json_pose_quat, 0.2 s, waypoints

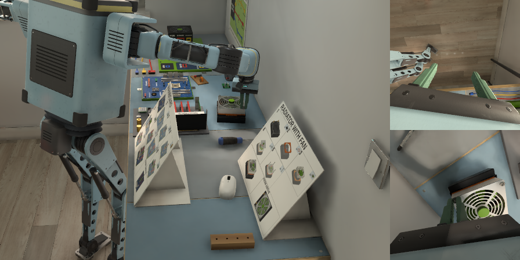R 465 -478 78, 0 0 -100, -40 92 0, 8. L 241 419 263, 0 1 -100, 91 41 1, 82. Base. Camera -1086 -1296 1021, 70 49 -53, 58 -81 2
{"right": {"position": [0.465, -0.478, 0.078], "rotation": [0.001, -0.202, 0.979, 0.000], "gripper": 0.008}, "left": {"position": [0.241, 0.419, 0.263], "rotation": [0.002, -0.545, -0.839, -0.007], "gripper": 0.082}, "base": [0.000, 0.000, 0.000]}

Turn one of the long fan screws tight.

{"right": {"rotation": [0.001, 0.023, 1.000, 0.000], "gripper": 0.000}}
